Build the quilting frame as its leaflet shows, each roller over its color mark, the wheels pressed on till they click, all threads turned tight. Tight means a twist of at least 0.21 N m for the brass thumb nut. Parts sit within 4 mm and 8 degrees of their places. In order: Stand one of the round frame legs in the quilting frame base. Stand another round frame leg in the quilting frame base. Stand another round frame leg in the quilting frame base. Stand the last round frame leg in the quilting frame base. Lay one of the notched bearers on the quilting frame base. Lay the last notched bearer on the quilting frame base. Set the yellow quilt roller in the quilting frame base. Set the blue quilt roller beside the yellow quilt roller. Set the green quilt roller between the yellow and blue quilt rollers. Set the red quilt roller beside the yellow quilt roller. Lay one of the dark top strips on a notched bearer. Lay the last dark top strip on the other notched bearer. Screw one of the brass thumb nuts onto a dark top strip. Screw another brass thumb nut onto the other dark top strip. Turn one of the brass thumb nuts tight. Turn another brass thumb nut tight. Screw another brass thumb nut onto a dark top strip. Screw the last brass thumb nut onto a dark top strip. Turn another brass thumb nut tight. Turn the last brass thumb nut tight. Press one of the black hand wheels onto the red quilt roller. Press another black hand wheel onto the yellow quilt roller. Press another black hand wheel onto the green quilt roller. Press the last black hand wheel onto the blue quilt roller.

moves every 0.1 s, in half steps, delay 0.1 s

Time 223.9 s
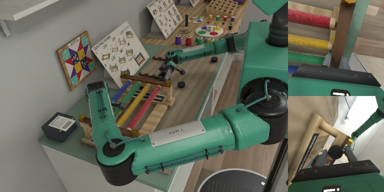C538 R506686515469511406557423472059e616667571 L441689437500600500456500410028e472627349

R510496519
R514494531
R523498542512498499504
R534508550536496499500
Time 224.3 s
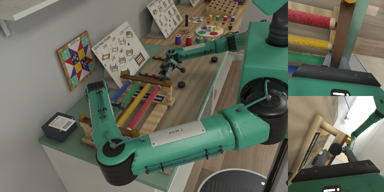C538 R508686521469512406557423471061e618666572 L441689437500600500456500410028e472627349

R550516546560494499500
R571520537582488498500
R583522530592482495500
R581524530594480491500
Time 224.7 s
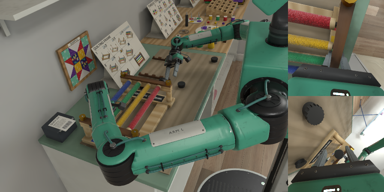C538 R521690530476557421560446442063e625651578 L441689437500600500456500410028e472627349

R568532529591476487500
R550540526591472483500
R530536524583474482500
R513524519567478483500
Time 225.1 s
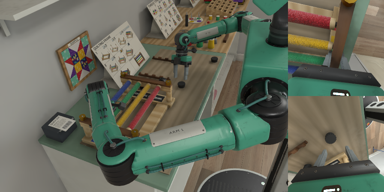C538 R534698537493596473570486430063e628640581 L441689437500600500456500410028e472627349

R507514510545484487500
R502506502522492494500
hold
hold
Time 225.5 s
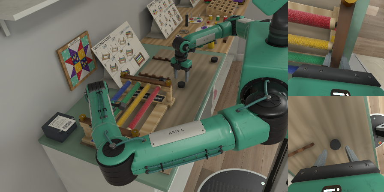C538 R534701539500600500576500434063e618645580 L441689437500600500456500410028e472627349

R502498498
hold
R502506500
R502520502
R504534504
R504544504
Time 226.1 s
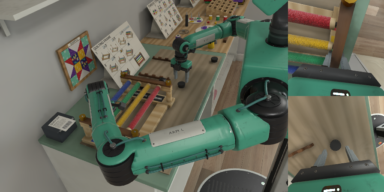C538 R534703540500600500576500435063e619646580 L441689437500600500456500410028e472627349

R502544502
R502536498
R502522498500500500460
R502506498500500500460
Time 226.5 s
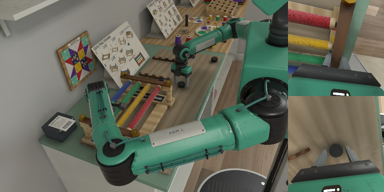C538 R535712540500600500576500435063e619648579 L441689437500600500456500410028e472627349

R502500500500500500460
R502498500500500500490
R502492500500500500490
R502484498500500500490
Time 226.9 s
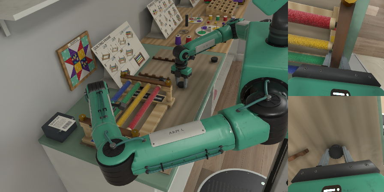C538 R535713540501600500576499435043e619649579 L441689437500600500456500410028e472627349

R492468495488506505500
R475452490467514515500e523472508
R453442486442524525500
R427440484422532528500
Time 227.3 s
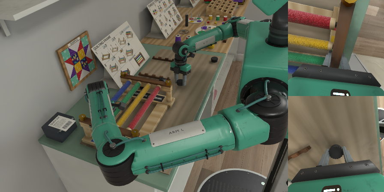C538 R532707539496599488572495431043e621645580 L441689437500600500456500410028e472627349

R408442483408534529500
R399446486402532526500
R403452489399530520500
R415456488397524516500
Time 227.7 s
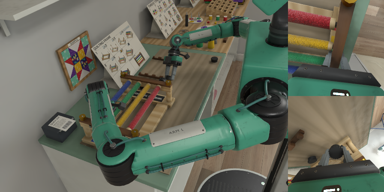C538 R514695535471570435559460430043e623649579 L441689437500600500456500410028e472627349

R437464493405516513500
R462472495419510510500
R480482498444506506500
R494492498476502504500
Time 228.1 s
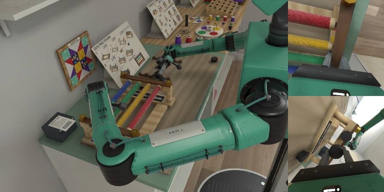C538 R499687534458510410557426465043e615668571 L441689437500600500456500410028e472627348

hold
hold
hold
R492498477
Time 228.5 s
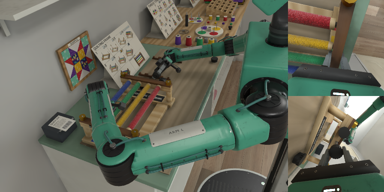C538 R498686534457500410557423472043e614671569 L441689437500600500456500410028e472627349

R485496457
R482496453
R485498457
R485498465
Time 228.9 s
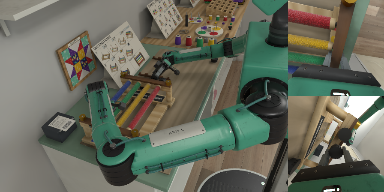C538 R495686526457500410558423472043e612673567 L441689437500600500456500410028e472627349

R490498473
R495498484
hold
hold
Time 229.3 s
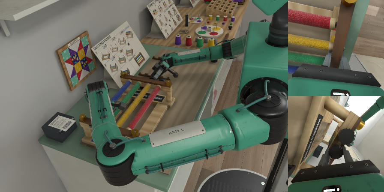C538 R493686521457500410558423472043e610675566 L441689437500600500456500410028e472627349

hold
R497498490
R490498479
R488498473
R488498469
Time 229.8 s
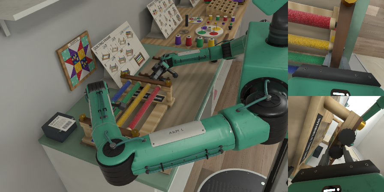C538 R492686520457500410558423472043e609675566 L441689437500600500456500410028e472627349

R487498467
hold
hold
R494500478
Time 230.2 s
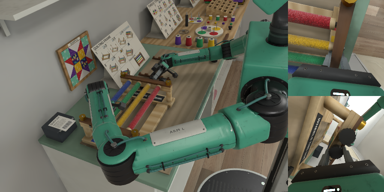C538 R492686520457500410558423472043e609675566 L441689437500600500456500410028e472627348

R499498488
R504498498
R508498505
hold
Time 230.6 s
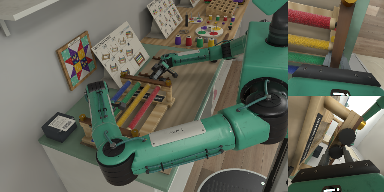C538 R492686520457500410558423473043e609675566 L441689437500600500456500410028e472627348

R504498504
hold
hold
hold
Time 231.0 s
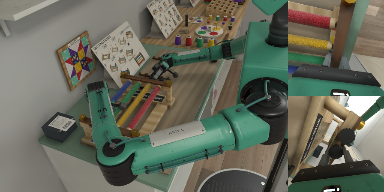C538 R493686521457500410558423472043e609675566 L441689437500600500456500410028e472627349

hold
R504498500500500500516
hold
hold
hold
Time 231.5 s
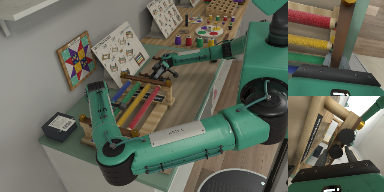C538 R493686521457500410558423473059e610675566 L441689437500600500456500410028e472627349

R504500506
R512500521
R529500542506500498504
R551500564518500497500
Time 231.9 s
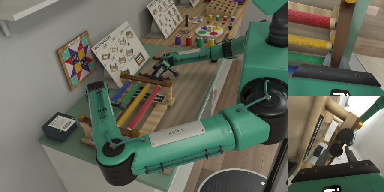C538 R494686525457501410557423472059e610674566 L441689437500600500456500410028e472627349

R574502577530500494500
R594506575537498491500
R606508570543496489500
R610508570545496489500
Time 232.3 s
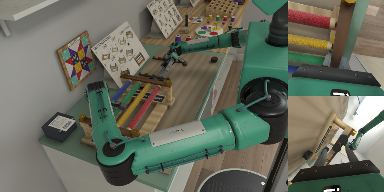C538 R511688541458524413554429455063e624661574 L441689437500600500456500410028e472627349

R610506570543496489500
R612506570543494487500
R612506572545494487500
R612506574545492487500
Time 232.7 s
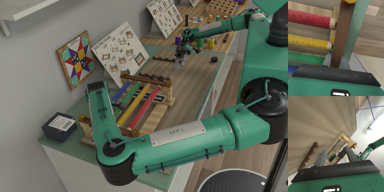C538 R535690558464555425549443434063e641637579 L441689437500600500456500410028e472627349

R612506574543492487500
R612506574543492485500
R612504574543490485500e529400480
R612502574543490485500
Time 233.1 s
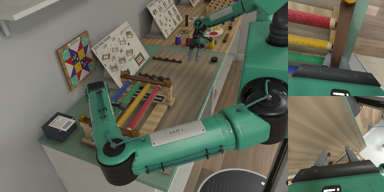C538 R559692575474580446549463421063e652610577 L441689437500600500456500410028e472627349

R612502576543490485500
R612506576541490483500
R610512574541490481500
R602520568543490481500
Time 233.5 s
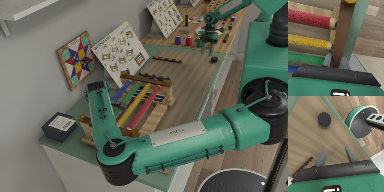C538 R583694592487595472552483416063e657589571 L441689437500600500456500410028e472627349

R578526554539490483500
R547530533531492486500
R519524513521496490500
R506510504510498495500
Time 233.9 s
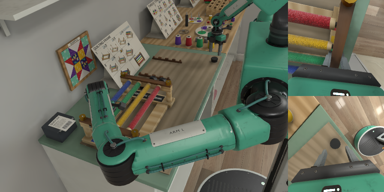C538 R597700602499600497556498417063e656580568 L441689437500600500456500410028e472627349

hold
hold
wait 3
R500498496
hold
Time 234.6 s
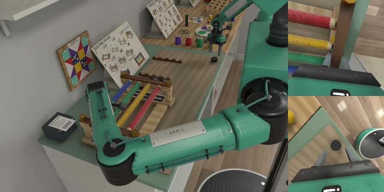C538 R598700603500600500556500417063e654580568 L441689437500600500456500410028e472627349

hold
hold
R500512498
R500528498500502500500
R502540498
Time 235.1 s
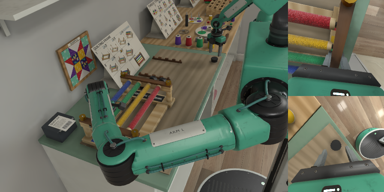C538 R597702603500600500556500417063e654581569 L441689437500600500456500410028e472627349

R502546498
R502540498
R502528498502500500460
R502512498502500500460
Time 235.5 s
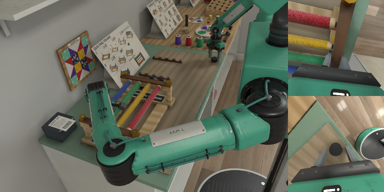C538 R597711603500600499556499417063e653588572 L441689437500600500456500410028e472627349

R502502498500500500460
hold
hold
hold
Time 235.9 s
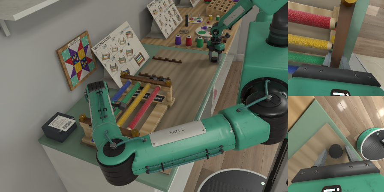C538 R597713603500600500556499417063e652589573 L441689437500600500456500410028e472627349

R500498498500500500460
R500498498500500500460
R500494498500500500490
R500482498500500500490
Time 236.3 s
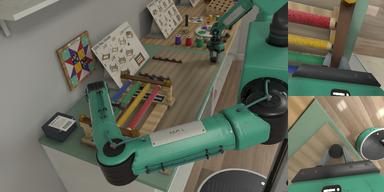C538 R597713603501600499556499417043e652589573 L441689437500600500456500410028e472627349

R496464494500500502490
R466448479490502507500
R435442459479504510500
R410452445469508514500
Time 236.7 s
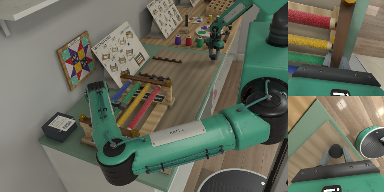C538 R594706601499600497555498417043e653586571 L441689437500600500456500410028e472627349

R393466436463510519500
R385478433459510519500
R382484431457510517500
R384486431457510517500
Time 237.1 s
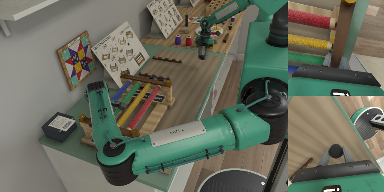C538 R571699588486595471551482416043e653598575 L441689437500600500456500410028e472627349

R387486432457510517500
R385486433457510517500
R385484433457508515500
R387484432457508515500
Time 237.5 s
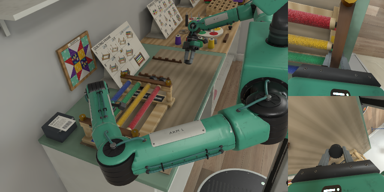C538 R546696573473578444548460422043e647627579 L441689437500600500456500410028e472627349

R387482434459508515500
R387482436459506513500e413602485
R385482435457506513500
R387482434455506513500
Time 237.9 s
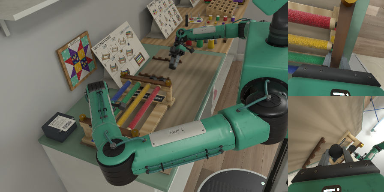C538 R520692559464553424550442436043e631653577 L441689437500600500456500410028e472627349

R391482438457506513500
R395482442457504513500
R404482447457504511500
R429484461463504509500
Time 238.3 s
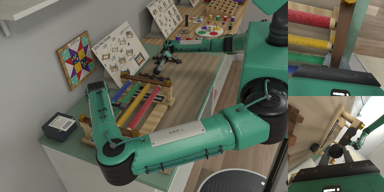C538 R496688545458522412554428457043e610671569 L441689437500600500456500410028e472627349

R460488477473502508500
R483492489484502505500
hold
hold
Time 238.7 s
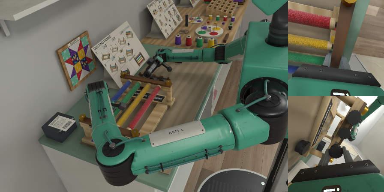C538 R485686539456500410557423472043e599679561 L441689437500600500456500410028e472627349

hold
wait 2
R504498500
hold
hold
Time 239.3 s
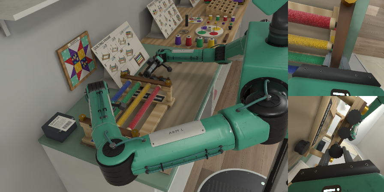C538 R485686539456500410557423472043e599679561 L441689437500600500456500410028e472627349

hold
R493498483
R485496465500498500500
R483494461
R483496467
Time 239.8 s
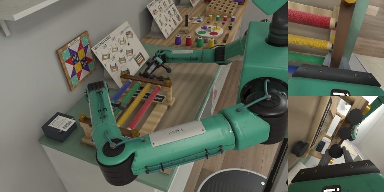C538 R483686536456500410557423472043e598680561 L441689437500600500456500410028e472627349

R488498473
R492498477
R495498486
hold
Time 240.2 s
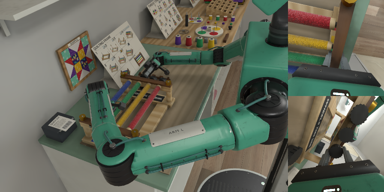C538 R480686529457500410557423472043e596681559 L441689437500600500456500410028e472627349

hold
hold
R497498488
R492498477
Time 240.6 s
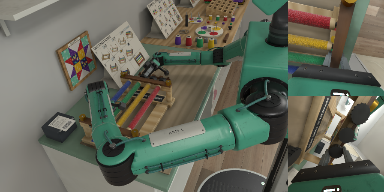C538 R480686529457500410557423473043e596681559 L441689437500600500456500410028e472627349

R488498473
R488498471
R488498471
R490498471
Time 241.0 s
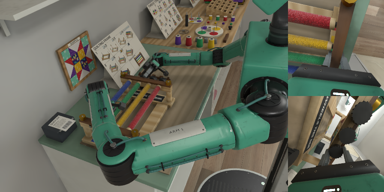C538 R479686527456500410557423472043e595681558 L441689437500600500456500410028e472627348

R490498471
hold
R490498473
R494498480
R499498490
R504498500
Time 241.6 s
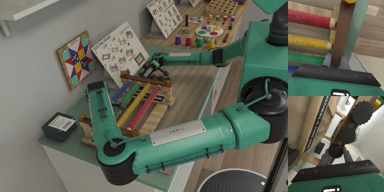C538 R479686527456500410557423472043e595681558 L441689437500600500456500410028e472627348

R506498506
R507498508
R506498506
hold
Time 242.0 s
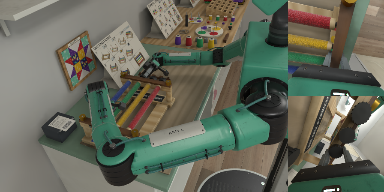C538 R479686528457500410557423473043e595681559 L441689437500600500456500410028e472627349

hold
R504498500500500500516
hold
hold
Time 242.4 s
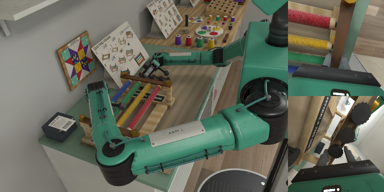C538 R480686528456500410557423472059e595681559 L441689437500600500456500410028e472627349

hold
R507498508
R514498525
R519498537503500490504
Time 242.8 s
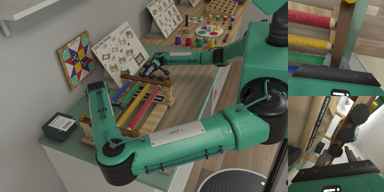C538 R480686530457500410557423472059e596681559 L441689437500600500456500410028e472627349

R515500535506500469500
R508504529508504445500
R502510526512510421500
R496512520517518406500
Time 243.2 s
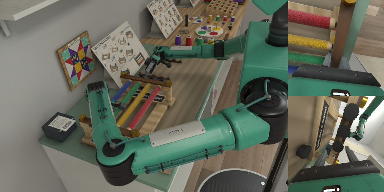C538 R483687537457518411531411467063e598674565 L441689437500600500456500410028e472627349

R489510517519528404500
R485510511521538406500
R483512509523544410500
R485516507526552418500
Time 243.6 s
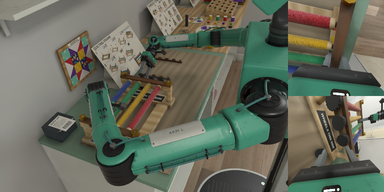C538 R480690541466559427458421455063e593657573 L441689437500600500456500410028e472627349

R486520507528560422500
R493524509533566427500
R497526510537570435500
R503526510540574443500
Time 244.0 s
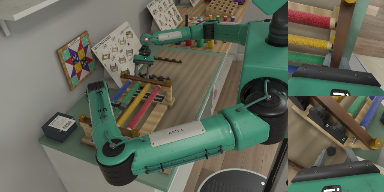C538 R477696543482589458408469474063e582645574 L441689437500600500456500410028e472627349

R507524510543578453500
R507518510536560467500
R504506504517530485500
R502500500504508496500
